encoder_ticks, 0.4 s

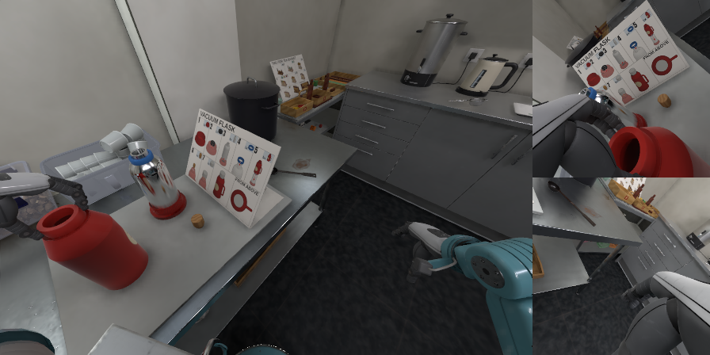R joints 14 29 -6 134 22 -98 24, 428 -266 122, 0 0 -100, 100 0 0, 96, tips 15 -12 123, 21 106 124, 4 106 125. L joints -32 47 82 133 90 -99 -8, 247 477 264, 0 0 -100, -98 18 0, 60, tips 16 -9 125, 22 -84 125, 4 -85 125. Torso joints 313. Base. Head 14 43. Camera 146 21 574, 71 18 -68, 25 -97 0
2204,2381,1980,3573,2296,937,2322,96,15,-12,123,21,106,124,4,106,125,1688,2580,2978,3556,3077,921,1960,60,16,-9,125,22,-84,125,4,-85,125,313,0,0,2048,2212,2538

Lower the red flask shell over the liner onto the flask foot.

2204,2382,1981,3573,2297,938,2322,96,15,-12,123,21,106,124,4,106,125,1728,2705,3027,3494,3168,893,2002,46,19,-50,114,20,-56,120,5,-70,122,313,0,0,2048,2211,2538
